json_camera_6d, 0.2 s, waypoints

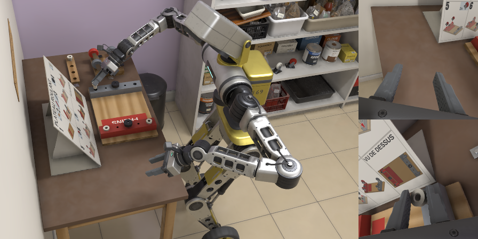R -380 -169 1939, -67 74 2, -30 -30 91, 25. L -100 170 1538, -83 31 47, 15 -68 71, 50. Base. Camera 2169, 8 -71 -70
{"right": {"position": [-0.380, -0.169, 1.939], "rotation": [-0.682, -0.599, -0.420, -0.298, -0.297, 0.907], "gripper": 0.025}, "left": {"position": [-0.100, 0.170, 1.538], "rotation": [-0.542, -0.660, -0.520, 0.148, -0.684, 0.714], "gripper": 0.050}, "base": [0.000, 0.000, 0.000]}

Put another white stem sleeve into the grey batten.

{"right": {"position": [-0.379, -0.164, 1.944], "rotation": [-0.682, -0.598, -0.420, -0.298, -0.297, 0.907], "gripper": 0.000}, "left": {"position": [-0.100, 0.170, 1.538], "rotation": [-0.542, -0.660, -0.520, 0.148, -0.684, 0.714], "gripper": 0.050}, "base": [0.000, 0.000, 0.000]}
